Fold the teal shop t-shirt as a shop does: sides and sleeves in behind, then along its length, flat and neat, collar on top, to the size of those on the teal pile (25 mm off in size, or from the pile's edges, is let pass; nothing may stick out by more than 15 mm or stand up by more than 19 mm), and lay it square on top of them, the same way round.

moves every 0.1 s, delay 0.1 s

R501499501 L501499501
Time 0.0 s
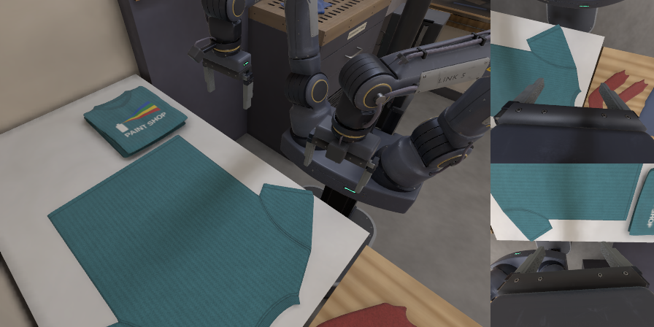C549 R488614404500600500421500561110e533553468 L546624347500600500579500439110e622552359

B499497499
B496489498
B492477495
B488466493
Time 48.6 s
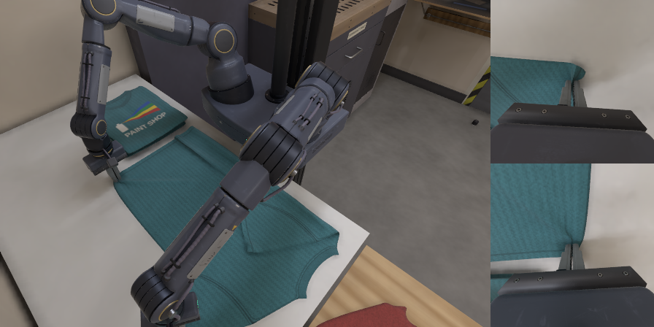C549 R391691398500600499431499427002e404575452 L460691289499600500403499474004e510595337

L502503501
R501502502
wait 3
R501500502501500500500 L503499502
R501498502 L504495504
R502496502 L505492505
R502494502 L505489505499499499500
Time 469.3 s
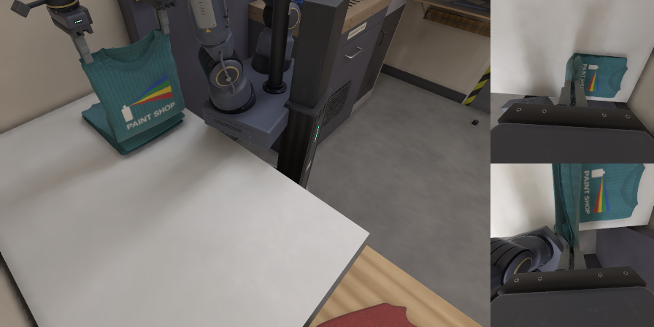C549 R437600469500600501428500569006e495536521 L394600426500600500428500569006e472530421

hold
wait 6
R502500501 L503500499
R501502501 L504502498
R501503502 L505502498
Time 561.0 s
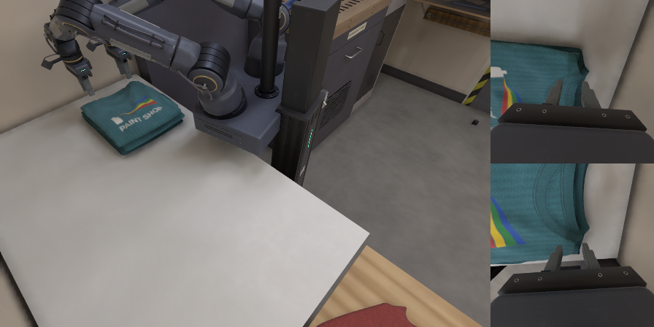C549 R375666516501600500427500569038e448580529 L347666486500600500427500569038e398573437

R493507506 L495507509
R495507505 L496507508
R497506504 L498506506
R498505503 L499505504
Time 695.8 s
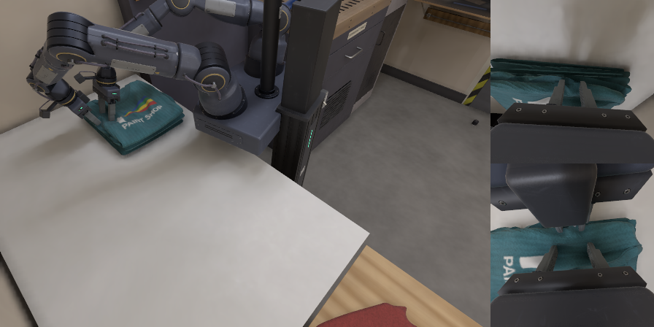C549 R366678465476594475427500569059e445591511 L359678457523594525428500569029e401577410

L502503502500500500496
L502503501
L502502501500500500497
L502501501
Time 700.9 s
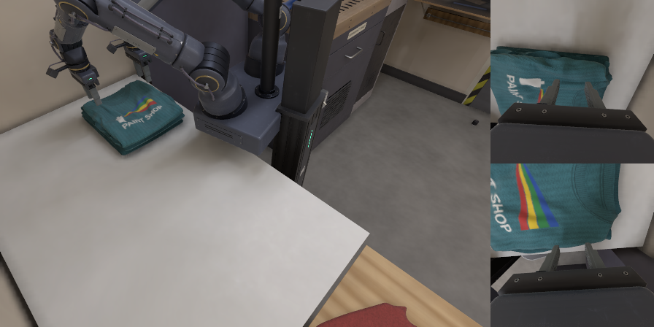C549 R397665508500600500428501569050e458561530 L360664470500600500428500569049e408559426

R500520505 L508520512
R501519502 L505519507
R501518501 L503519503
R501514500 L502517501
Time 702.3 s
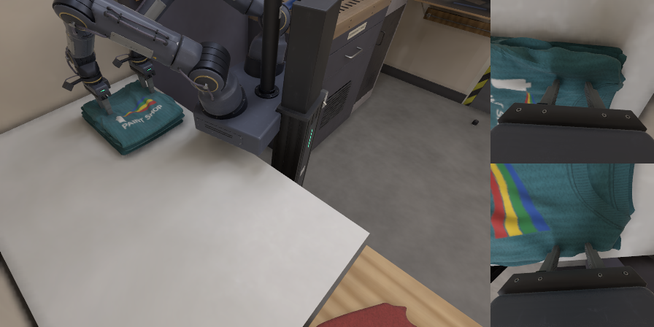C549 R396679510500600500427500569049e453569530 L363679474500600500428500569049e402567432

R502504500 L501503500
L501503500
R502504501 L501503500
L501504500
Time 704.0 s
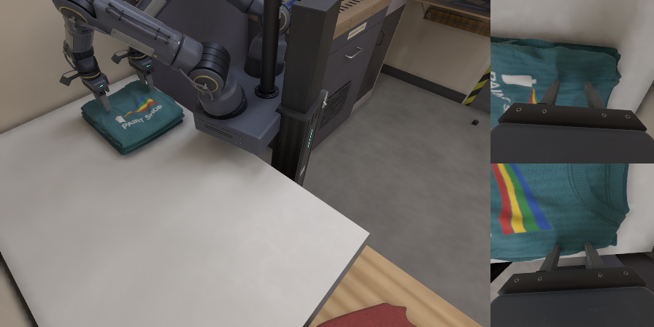C549 R397674509500600500427500569050e455566530 L364673473500600500428500569049e404563430

R513496489 L522497483
R513503490 L521502483
R511508492 L519506485
R506512496 L512510491
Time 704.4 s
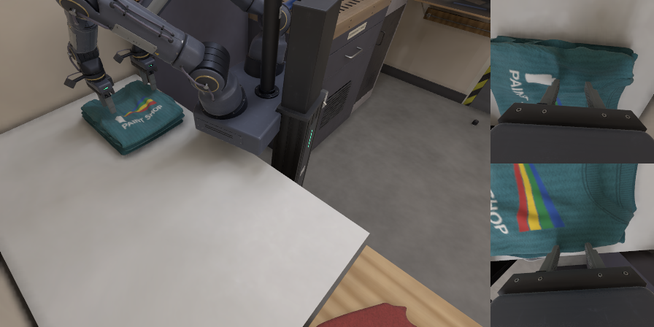C549 R401672505500600500427500569050e457563528 L372672467500600500428500569049e409557426

R503513499 L506512497
R501513500 L502514500
R501512500 L501513500
R501507501 L501509500
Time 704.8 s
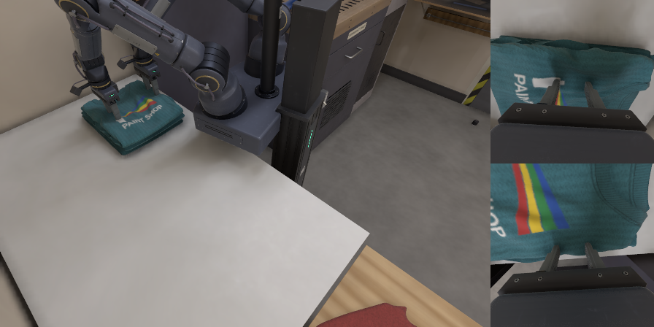C549 R403677504500600500427500569050e455565527 L374677464500600500427500569049e408559425

hold
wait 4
L502500501
R501502500500500500500
L502501501
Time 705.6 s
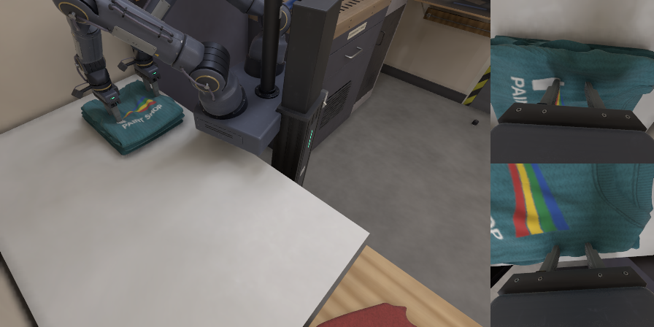C549 R403679504500600500427500569050e455566527 L374679464500600500427500569049e407560426

R501503501 L502502501
R501504501 L502503501
hold
R501504501 L501503501
hold
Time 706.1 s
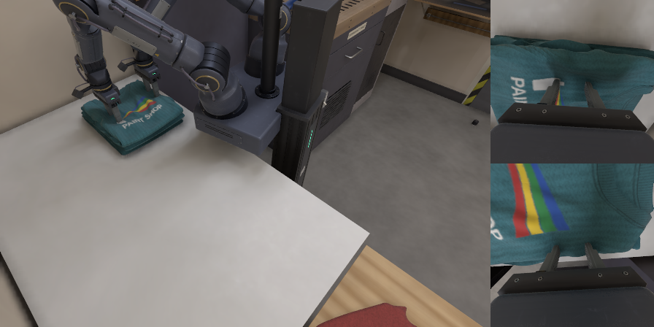C549 R403679504500600500427500569050e455566527 L374679464500600500427500569049e407560426

L502504501
R501505501
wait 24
R501498501 L502497500
R501492501 L502491500501501499500
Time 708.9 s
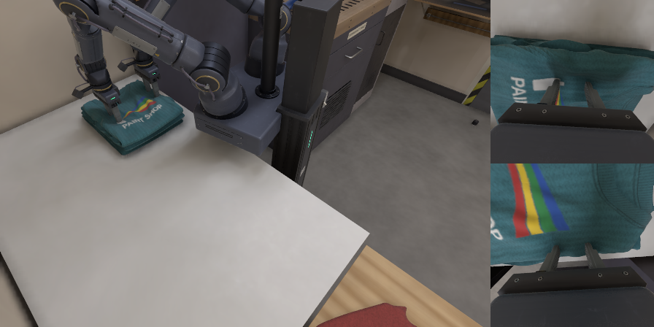C549 R403679504500600500428500569050e454567527 L374679464499600500427500569049e407560427

R502486500 L502485501
R502481500 L502480501
R502480500 L502480500
R502481500 L500480500
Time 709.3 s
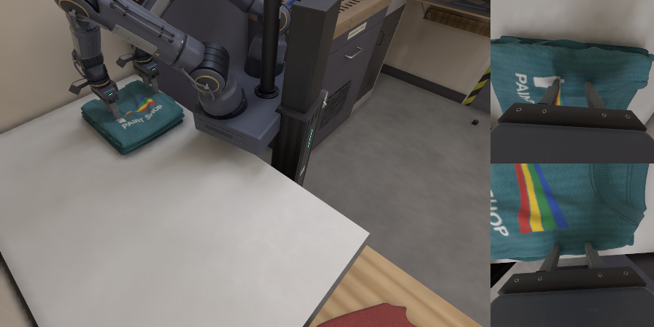C549 R403674504500600500428500569050e457563528 L375674464500600501428500569049e409557424

R501482499 L498482499500500499500
R501483499 L495484497
R500485497 L491485495
R501487496 L487486494
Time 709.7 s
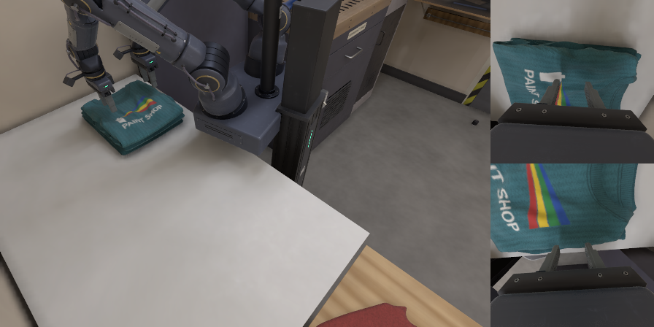C549 R403666504500600500428500569050e460559528 L373666464501600501428500569049e413554422

R501488496 L484489492
R501490497 L483491492
R501494497 L484493493
R501495497 L487495494
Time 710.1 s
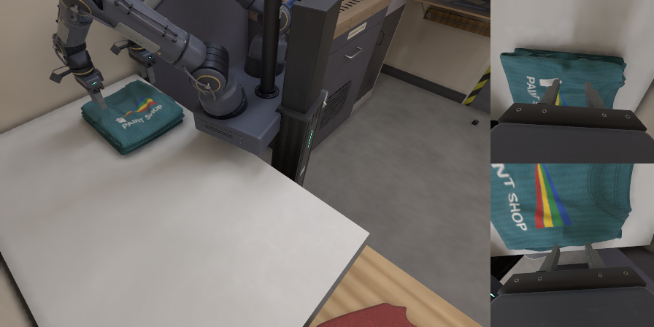C549 R403662502500600500427500569050e461557528 L366662461501600501428500569049e413554421

L493497496
hold
R502500500
hold
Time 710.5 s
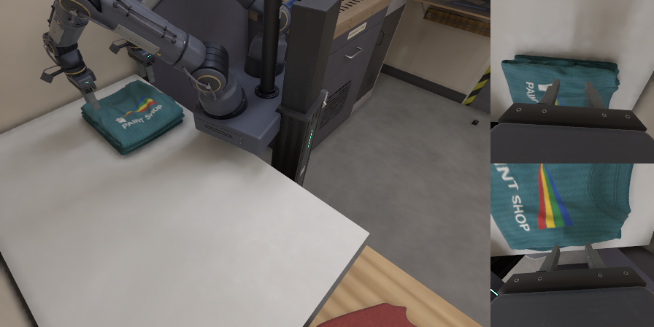C549 R402660501500600500427500569050e462557527 L362660459501600501428500569049e412555420

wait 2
R505499498 L504499497
R510499496 L507499492
R514499494 L509499488500500501500
R516499493 L510499486
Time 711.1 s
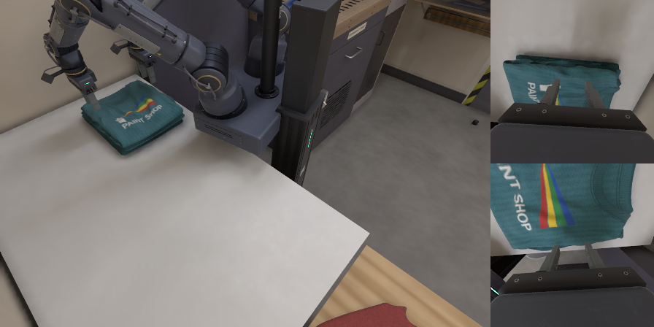C549 R404660500500600500428500569050e462556527 L363660457501600501428500569049e413554419

R518499493 L510498485
R519499492 L511498484
R519499492 L511499484
R519499492 L511499484499499501500
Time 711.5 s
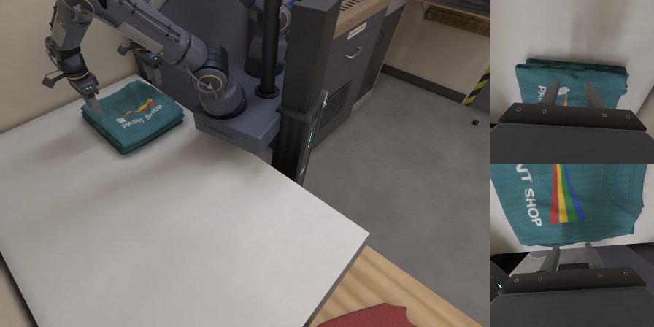C549 R411660497500600500428500569050e465552525 L367660451500600501428500569049e417552416

R518499492 L511499484
R517499492 L511498486
R515499494 L509499487
R512499496 L507499490
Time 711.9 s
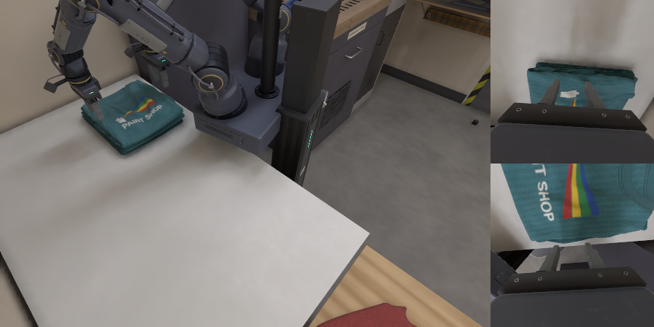C549 R418660493500600500427500569050e469549523 L371660444500600500427500569049e421549413

R507499497 L505499494
hold
hold
hold
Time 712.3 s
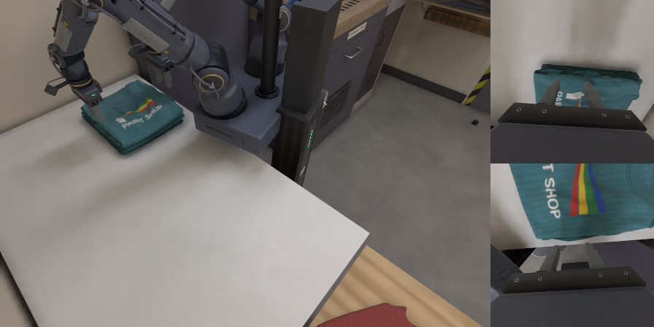C549 R421660491500600500427500569050e470548523 L373660441500600500427500569049e423548412

R504501501498501502500 L500501500502500499503
R506503501496501504500 L499503498504500497507
R508504502495500505500 L498504497505500495500
R508505501494499505503 L498504497505500495508
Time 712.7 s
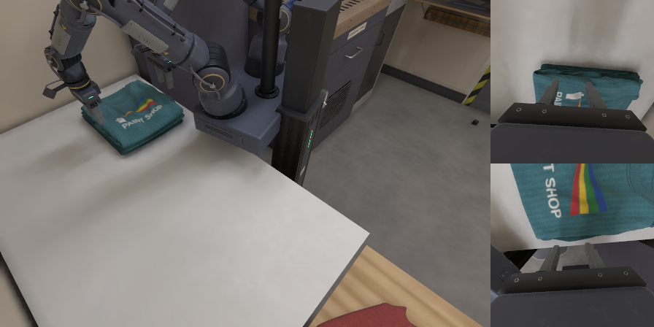C549 R422661492496600497428500570050e471547524 L372661440503600504427500569056e422549410

R509506501494500506500 L498506497506500494500
R509506501494500506504 L498506497506500494504
R509506501493500506500 L497506497507500494500
R509507501493500506500 L498507497507500494505
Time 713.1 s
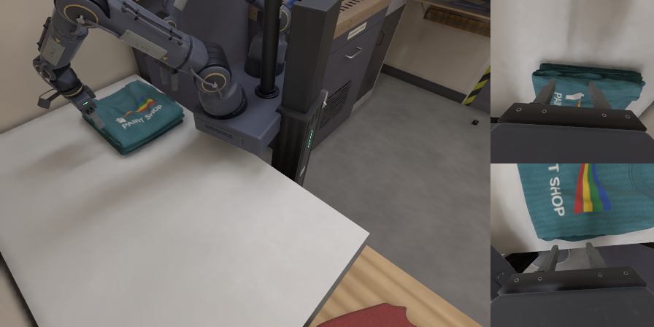C549 R426664492488599488428500569054e473545528 L371664439512599512427500569065e418554407

R508509501493500507500 L498508496507500494500
R508509500493500507500 L498509497506500494504
R507509500493500506500 L498509498506500494500
R507509500494500506503 L499509498507500494503
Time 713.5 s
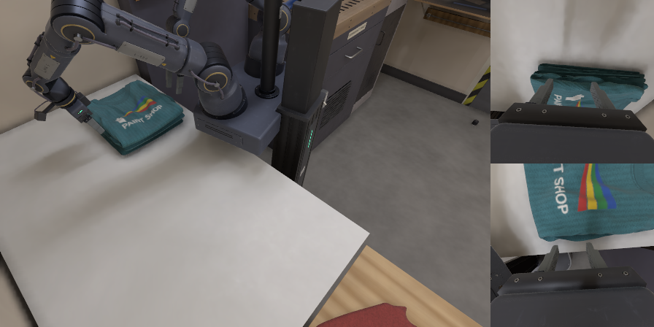C549 R429667492478595478428500569054e474545531 L369668437521595522427500569074e414561403

R506510499494500506500 L499509498507500495500
R506510499494500505504 L500509498506500495503
R505510500494500505500 L500509499505500495500
R505510499495500505500 L500510500505500496500
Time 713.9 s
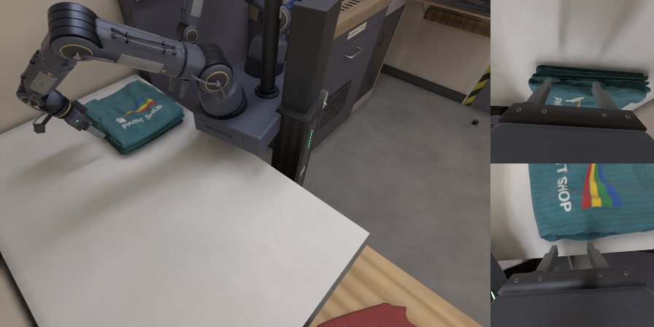C549 R431672491471591470428500569058e472547533 L369672437529591531428500569080e410569400

R504510499496500505500 L500510500504500496500
R504509499496500504500 L500509500504500496503
R503508499496500503500 L500508500504500497500
R503508500497500503503 L501508500503500497500
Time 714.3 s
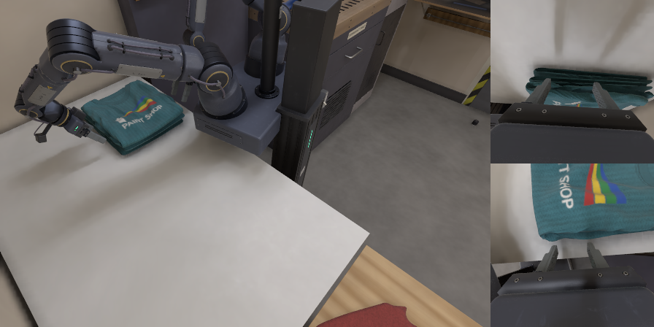C549 R432676491465586464428500569058e468551533 L368676436535587536428500569083e407576398

R503507499497500503500 L501507500502500498500
R502506499498500502500 L501505500502500498500
R501503500499500501500
R501501500499500501503 L501500501
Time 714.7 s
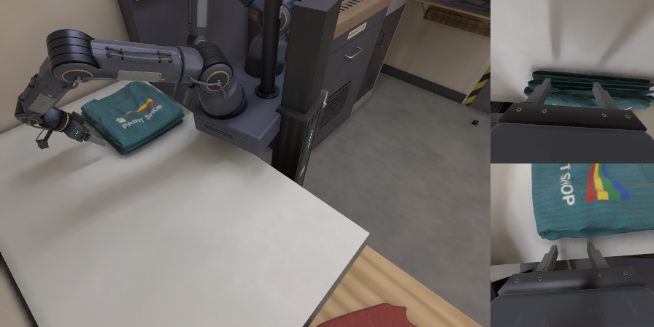C549 R432679491462584461428500569061e464555533 L368679436538584539428500569083e405581397

hold
R502500500500500500500
L501499500
hold
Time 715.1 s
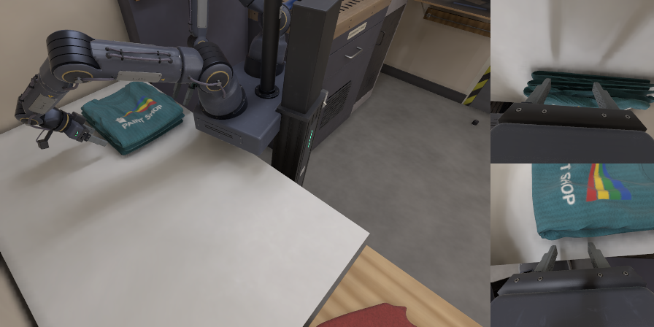C549 R432680490462584460428500569061e464555533 L368679437538584539428500569083e405581397

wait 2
R500499500 L502499501
R498499498 L504500502
R497499496500499500500 L505500503
R497499496 L505499504
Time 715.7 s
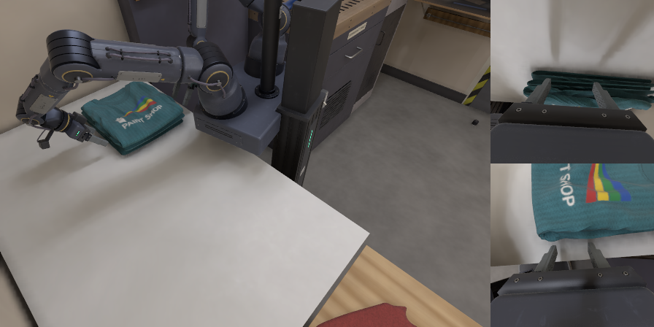C549 R431680490462584460428500569061e464555533 L369680437538584539428500569083e405581397

R498499496 L505499505
R498500496 L505499505
R497500496 L505499504
R497499496 L505499504
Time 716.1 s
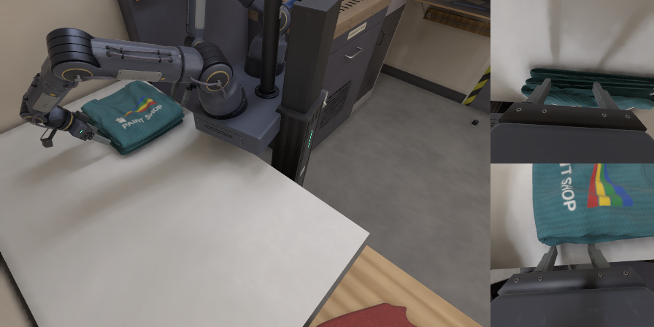C549 R430680488462584460427500569061e463556532 L370680439538584539428500569083e406580397

R497499496500500500497 L505499505
R497499496 L505499505
R497500496 L505499504
R498500496 L505499504
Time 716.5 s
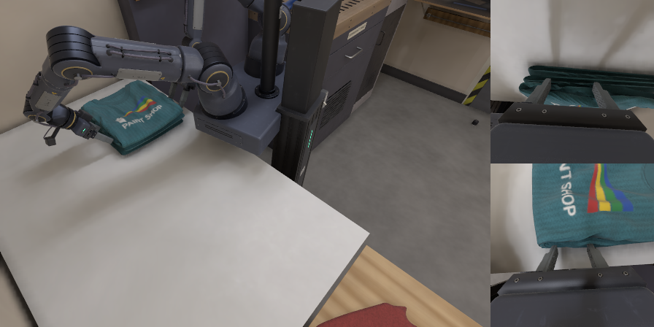C549 R428679486463584460427500569058e463556531 L372680440538584539428500569083e406579397

R498499496 L505499504
R497499496 L505499504
R497500496 L505499504
R497500496500500500503 L505499505
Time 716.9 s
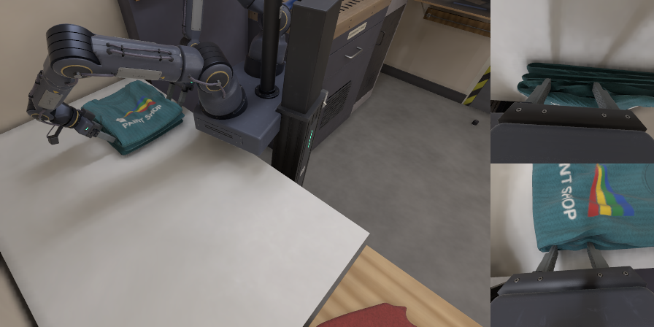C549 R426680484463584460427500569058e462556530 L374680442538584539428500569083e406578398

R498499496 L504499504
L503499502
hold
R501500501500500500497
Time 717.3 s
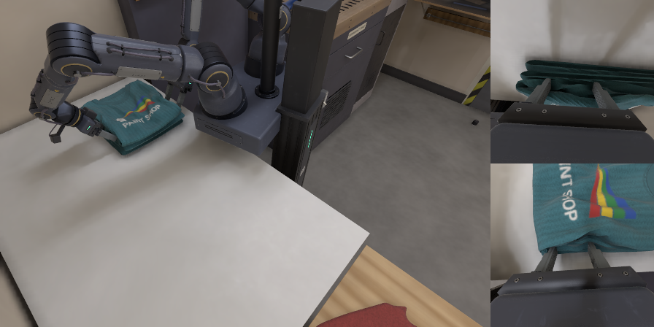C549 R425679483463584460427500569061e462556529 L375680443538584539428500569083e406578398

hold
hold
R501499500500500500496
R501499500500500500509
hold
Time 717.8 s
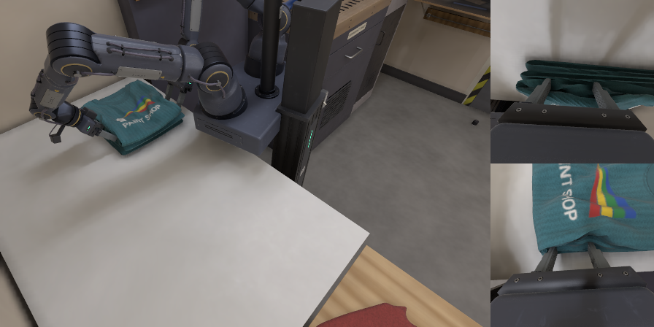C549 R425680483463584460427500569059e462557529 L375680443538584539428500569083e406578398

hold
hold
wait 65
R503499502 L499499499
R505499505 L497499497
